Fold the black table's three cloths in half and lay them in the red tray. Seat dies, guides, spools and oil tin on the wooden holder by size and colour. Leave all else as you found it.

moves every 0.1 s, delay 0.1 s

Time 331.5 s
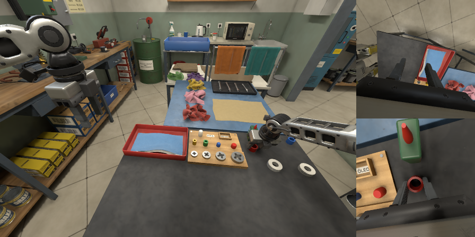C539 R592633359502596527599500490036e609548282 L437564329501600500510500599050e387522278 E500539

R499492500
R498486500
R495482500
R490480501
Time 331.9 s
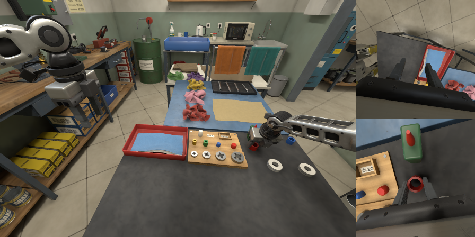C539 R591629359502596527599500490036e610546281 L437564329501600500510500599050e387522278 E500539

R483483501e499489504
R476488502
R472493502
R471497502
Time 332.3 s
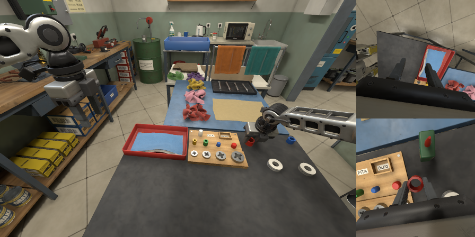C539 R583622359502596527599500490036e610542283 L437564329501600500510500599050e387522278 E500539

R471500501
R475502501
R479503501
R486503501
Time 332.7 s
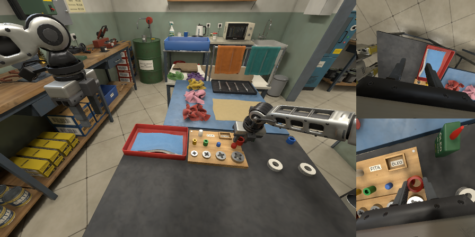C539 R572623360502596527599500490036e606543287 L437564329501600500510500599050e387522278 E500539

R492502501
hold
R499500500
hold
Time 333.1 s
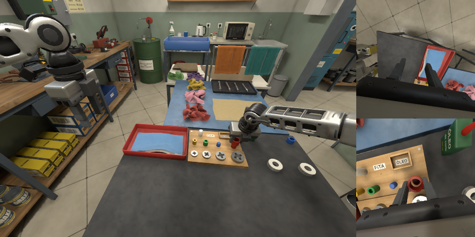C539 R568623360502596527599500490036e603543289 L437564329501600500510500599050e387522278 E500539

hold
R500500500
R500502500
R500504500
R500504500
R500503500
R500503500
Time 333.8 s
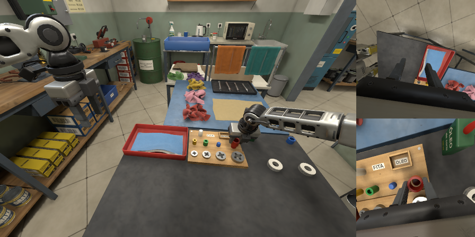C539 R568625360502596527599500490036e603544289 L437564329501600500510500599050e387522278 E500539

R500504500
R500504499
R500504499
R500504500
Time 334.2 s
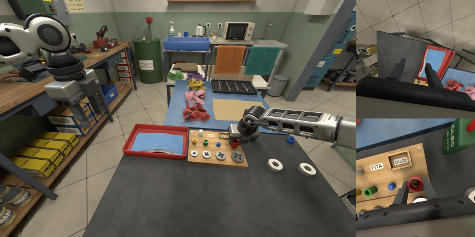C539 R568626360502596527599500490036e603545289 L437564329501600500510500599050e387522278 E500539

R500504500
R500504500
R500504500
R500504500
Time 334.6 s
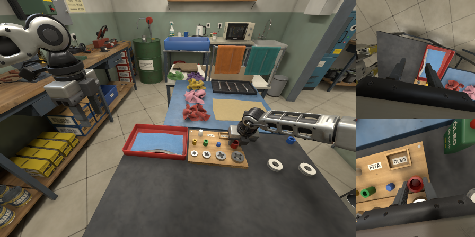C539 R568628360502596527599500490036e602546289 L437564329501600500510500599050e387522278 E500539

R500503500
R500502500
R500502500
hold
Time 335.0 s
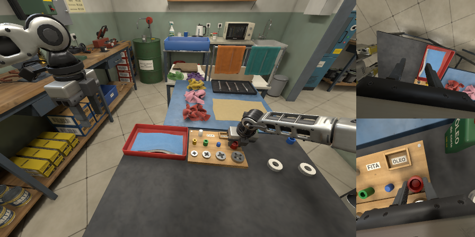C539 R568630360502596527599500490036e602547289 L437564329501600500510500599050e387522278 E500539

R500501500
hold
hold
R500500500500501500513
hold
